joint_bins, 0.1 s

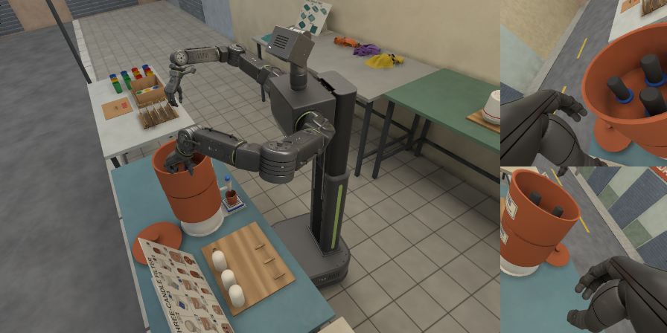R joints 123 72 -110 90 117 -69 -29, 520 -359 1185, 0 0 -100, 71 71 0, 22, tips 13 22 105, 20 57 105, 5 56 105, -8 34 56, -18 33 50. L joints 120 45 -110 102 96 -53 25, 555 129 1170, 0 0 -100, -84 55 0, 64, tips 13 -1 105, 20 -77 106, 5 -77 105, -8 -33 55, -18 -32 50. Torso joints 782. Base. Camera 456 964 1858, -13 -74 -66, -96 27 -11

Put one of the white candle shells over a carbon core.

128 128 128 128 128 128 128 71 128 128 128 128 128 128 128 128 128 128 128 128 128 128 128 129 140 126 132 127 126 122 202 128 128 128 128 128 128 128 128 128 128 128 128 128 128 128 128 128 128 128
